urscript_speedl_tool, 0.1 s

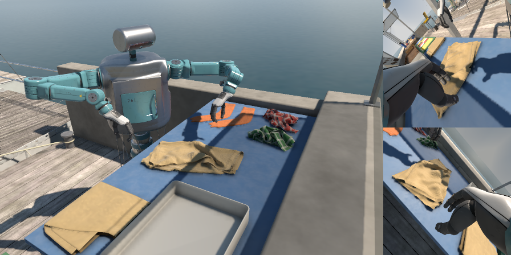R -333 609 1111, 0 100 0, 94 0 -35, 45, tips 15 17 124, 21 77 126, 4 76 125. L 122 599 1275, 0 100 0, 71 0 71, 43, tips 15 -18 124, 21 -76 125, 4 -76 125. Base. Camera 752, -1 46 89, 100 3 0

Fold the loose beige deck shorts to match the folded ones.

speedl(in_tool([0.111, 0.063, 0.001, -0.13, -0.02, 0.00]), a=5) # right
rq_move(137) # right
set_thumb([0.000, 0.000, 0.000]) # right
set_index([0.000, 0.000, 0.000]) # right
set_middle([0.000, 0.000, 0.000]) # right
speedl(in_tool([-0.098, -0.028, 0.000, 0.12, -0.03, -0.05]), a=5) # left
rq_move(138) # left
set_thumb([0.000, 0.000, 0.000]) # left
set_index([0.000, 0.000, 0.000]) # left
set_middle([0.000, 0.000, 0.000]) # left
set_base([0.000, 0.000, 0.00])
